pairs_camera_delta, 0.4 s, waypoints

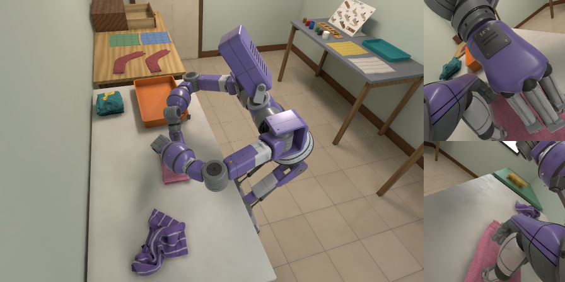R -159 71 1300, -5 70 71, 28 69 -67, 58, tips 15 10 124, 21 84 125, 4 84 125, -13 84 122. L -243 78 1287, -5 70 71, 29 69 -66, 58, tips 15 -10 124, 21 -83 125, 4 -83 125, -13 -84 122. Base. Camera 1034, 5 -70 -71

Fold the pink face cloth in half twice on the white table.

R: position x=+2 y=+20 z=+20 rotation rx=+0.0 ry=-0.3 rz=-0.4 grip=-1 thumb thumb_x=+0 thumb_y=+0 thumb_z=+0 index index_x=+0 index_y=+0 index_z=+0 middle middle_x=+0 middle_y=+0 middle_z=+0 ring ring_x=+0 ring_y=+0 ring_z=-1 | L: position x=+1 y=+20 z=+22 rotation rx=+0.0 ry=+0.4 rz=+0.3 thumb thumb_x=+0 thumb_y=+0 thumb_z=+0 index index_x=+0 index_y=+0 index_z=+0 middle middle_x=+0 middle_y=+0 middle_z=+0 ring ring_x=+0 ring_y=+0 ring_z=+0 | base forward=+0 left=+0 turn_left=+0.0
